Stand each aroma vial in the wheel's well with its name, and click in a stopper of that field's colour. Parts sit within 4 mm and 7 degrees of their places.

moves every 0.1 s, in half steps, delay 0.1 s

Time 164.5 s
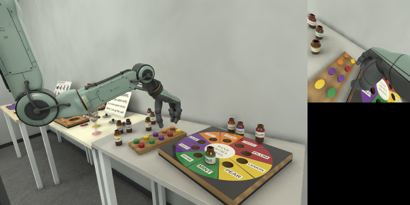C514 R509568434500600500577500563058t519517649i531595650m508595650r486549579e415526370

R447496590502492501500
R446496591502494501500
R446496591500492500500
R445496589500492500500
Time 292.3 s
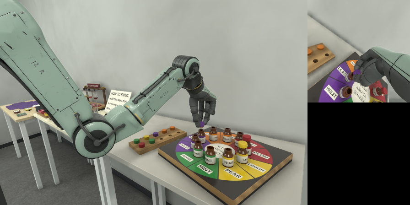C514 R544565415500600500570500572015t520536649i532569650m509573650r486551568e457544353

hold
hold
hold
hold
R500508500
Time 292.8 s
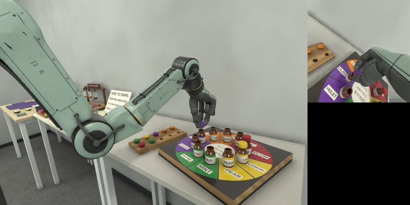C514 R544566415500600500570500572015t520536649i532569650m509573650r486551568e457544353

R502514501
R500516500
R500514500
R500510500
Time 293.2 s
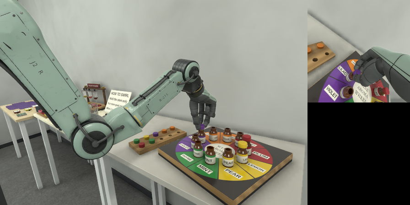C514 R544568415500600500570500572015t520536649i532569650m509573650r486551568e456544353

hold
R500500500
hold
R500502500
R500508500
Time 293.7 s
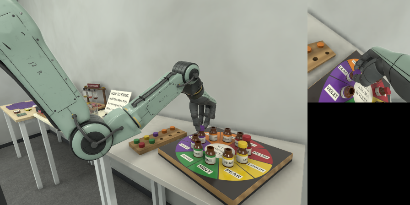C514 R544570415500600500570500572015t520536649i532569650m509573650r486551568e456545353

R500518500
R498526499
R498532499
hold
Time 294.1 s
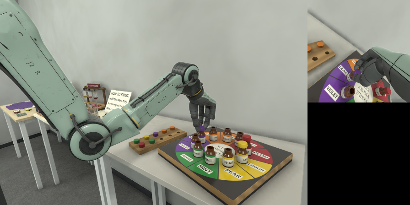C514 R544570415501600501570499572015t520536649i532569649m509573650r486551568e455545352

hold
R500530500
hold
hold
R498524499
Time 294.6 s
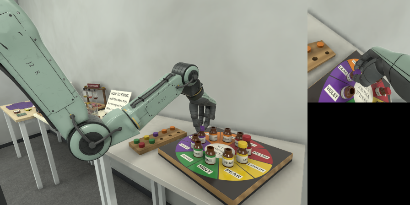C514 R544570415501600501570499572015t520536649i532569649m509572650r486551568e455545352

R500516500
R500504500
R500490500
R500484500
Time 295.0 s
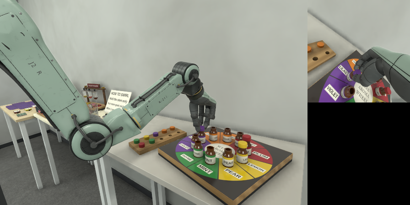C514 R544570415500600500570500572015t520536649i532569649m509573650r486551568e456545353

R500484500
R500490500
R500494500
hold
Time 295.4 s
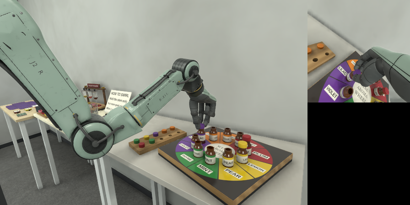C514 R544567415500600500570500572015t520536649i532569649m509573650r486551568e457544353

hold
hold
R500508500t501519494i498492497m499491496r500501500
R500518500t499500500i500499500m500499500r500500501
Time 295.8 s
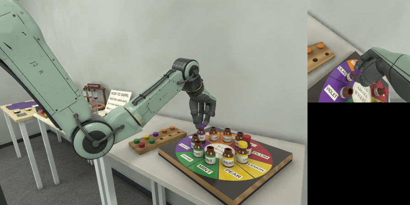C514 R544567415500600500570500572015t520536649i532569649m509573650r486551568e457544353

R500516500t500499500i500501500m500501500r500499500
R500510500
Rt501500500i500501500r500500499
Ri500501500m500501500
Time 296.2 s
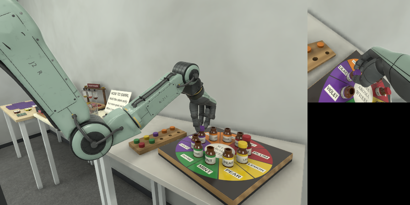C514 R544570415500600500570500572020t520533649i532570650m509574650r486550568e456545353

Rt500496500i500505500m500505500r500500501
R500500500t500493499i500513499m500510499r500499506
R500490500t499491500i499516500m499511500r500498509
R497478500t499491500i499513500m499510500
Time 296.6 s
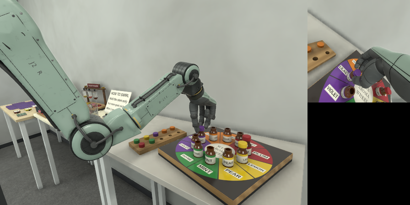C514 R544570415500600500570500572033t520528648i532580649m509582650r486549571e456545352

R478470504500498500500t500495500i499507501r500499506
R453472512502494501500t500499500
R427490516500488500500
R411508520499486502500
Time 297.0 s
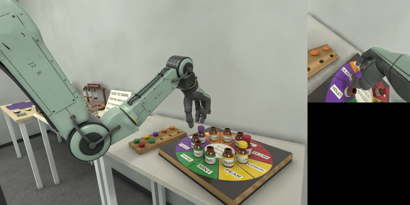C514 R537564417500600501567499574048t519522649i531590650m508590650r486548579e454545353

R404516522499486502500
R404518522500484500500
R405520521502484501500
R405518521500486503500
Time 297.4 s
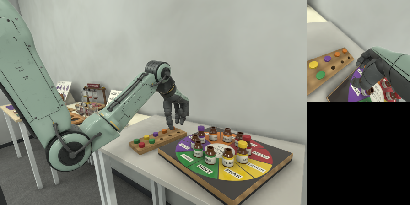C514 R513568422501600500557500582048t519523649i531590650m508590650r486548579e439549347

R405518521500486503500
R411522520502486501500
R427536516502488501500
R450548512499490502500
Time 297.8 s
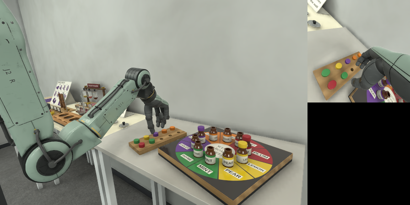C514 R494574427501600500549500587048t519523649i531590650m508590650r486548579e429551341

R475542505
R493528502
R500516500
R500508500
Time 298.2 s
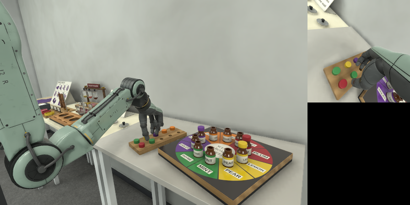C514 R490581428500600499547501588048t519523649i531590650m508590650r486548579e426551338

R500502500
hold
hold
R500512500t500504500i500496500m500496500
R500522500t500506500i500494500m500495500
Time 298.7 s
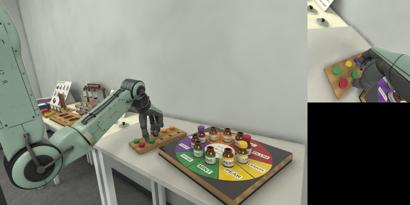C514 R490581428500600500547500588048t519523649i531590650m508590650r486548579e426551338

R500524500i500494500m500495500
R500522500t500505500i500494500m500495500
R500514500t500504500i500494500m500495500
Rt500504500i500494500m500495500
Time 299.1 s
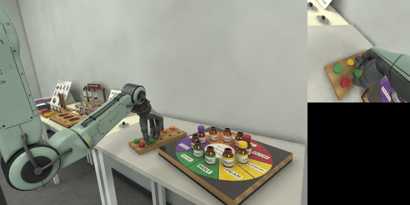C514 R490586428500600499547501588035t520529649i531583650m508583650r486548579e425551337

Rt500504500i500494500m500495500
Rt500505500i500493500m500495500
Rt500505500i500493500m500495500
Rt499500500i500493500m500495500
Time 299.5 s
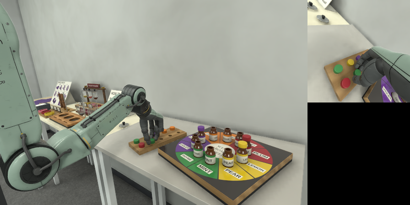C514 R490586428500600500547500588022t520534649i531575651m508576650r486548579e425551337

Rt500499500i499493500m500499500
Rt500503499i499497499m500499499
Rt501518495i498493497m499494497r500501499
Rt503530490i498488494m499488494r500500497
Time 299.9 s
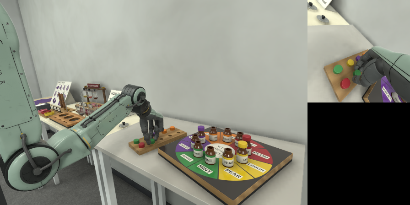C514 R490586428500600500547500588020t519533649i531570651m508575650r486548579e425551337

Rt504537486i497483493m499483493r500500496
Rt504532488i497484494m499485493
Rt503526491i497487495m499487495r500500497
Rt504529490i497486495m500486494r500500497
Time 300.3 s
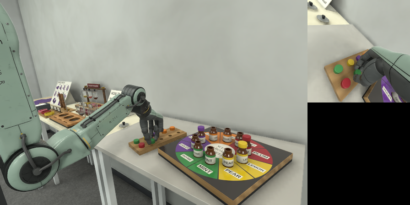C514 R490586428500600500547500588015t519537648i531570650m508574650r486548575e425551337

R500500500t504534486i497483493m500483492r500501497
R500488500r500501497
R501472498t504532488i497484494m499485493r500501497
R508446494500502500500t503524492i498488496m499488495r500501497
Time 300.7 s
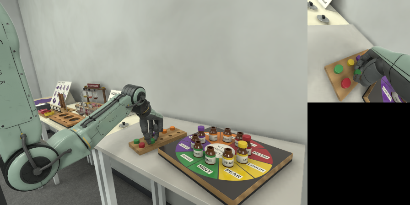C514 R490585428500600500547500588015t519537648i531570650m508574650r486549571e426551337

R520428483500506500500r500501497
R541436462500510500500t503526491i497487495m499487495r500501498
R561454442500514500500t504529489i497485494m499485493r500502499
R573470431500518500500t504532487i497483493m499483492
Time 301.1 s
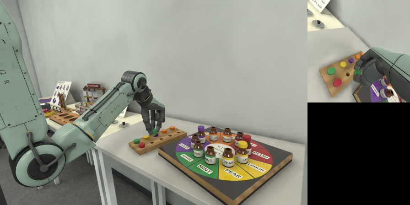C514 R495573423500600500550500586016t519537648i531570650m508574650r486550568e428551340

R577480426499520502500t504534487
R577484426499520502500i496483493
R579484428498520499500i496485494m500482492
R579486428498520499500
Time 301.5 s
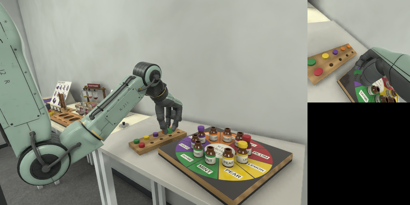C514 R511567408499600501562500578014t519538648i532568649m507574650r486552567e433551341

R577486429498520499500
R577484427498520499500
R576486428498520499500
R570492434498518499500
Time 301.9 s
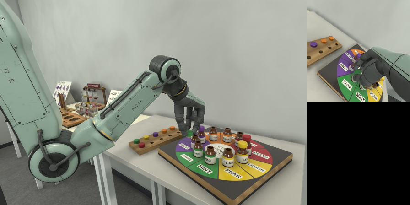C514 R528564392500600501573500568014t519538648i532568650m507574650r486552567e440550341

R563500443498516499500
R539510465
R513518488
R500516500498502499500t504530488i496486494m500483492
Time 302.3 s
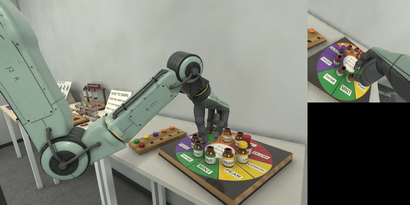C514 R541564379500600501580500560014t519538648i532568650m507574650r486552567e447548341

R499508502t503523492i496489496m501486494r500500499
R500504500
Ri497489496
Rm500487494
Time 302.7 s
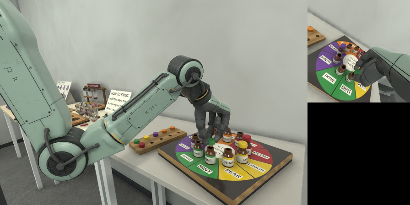C514 R542566379500600500581500559015t519538648i531569650m508575650r486552567e446549340

hold
hold
R499506502
R499514502
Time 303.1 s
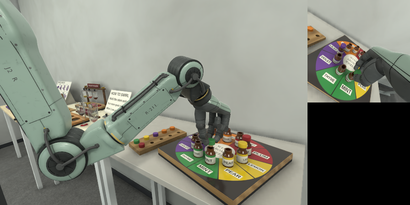C514 R542566379500600500581500559015t519538648i531569650m508575650r486552567e446549340

R499516502
R500514500
R500508500
hold
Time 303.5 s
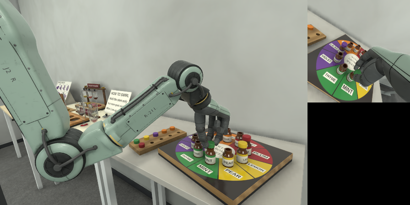C514 R541569379500600500581500559015t519538648i531569650m508575650r486552567e444549340

hold
R500508500
R500518500
R498524499t503525491i497487495m500486494r500500501
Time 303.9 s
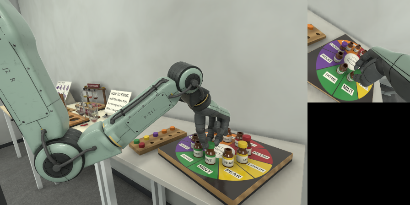C514 R541570380500600500581499559015t519537648i531569650m508574650r486552567e444549340

R498528499t504529490i497486495m499485494
R500530500t504533488i496485494m499484494
Rt504534486i496484493m499484493
hold
